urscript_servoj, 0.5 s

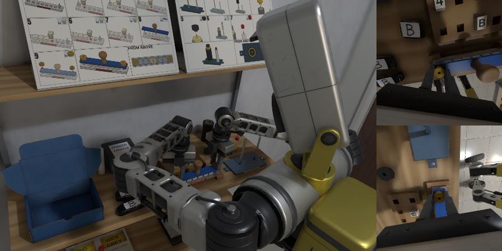R joints 53 42 -57 106 -115 102 148, 425 -192 65, 0 0 -100, -100 7 0, 24. L joints 79 7 -90 76 80 -86 -147, 462 -24 66, 0 0 -100, -59 -81 0, 24. Torso joints 382. Base. Camera -123 526 774, 60 -60 -52, -66 -75 9
servoj([0.9164, 0.7290, -0.9985, 1.8452, -2.0036, 1.7827, 2.5763]) # right
rq_move(199) # right
servoj([1.3796, 0.1182, -1.5732, 1.3197, 1.3947, -1.5001, -2.5638]) # left
rq_move(199) # left
set_torso([0.382])
set_base([0.000, 0.000, 0.0000])

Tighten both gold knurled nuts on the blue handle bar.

servoj([0.9173, 0.7259, -0.9995, 1.8441, -2.0045, 1.7834, 2.5781]) # right
rq_move(164) # right
rq_move(164) # left
set_base([0.000, 0.000, -0.0002])
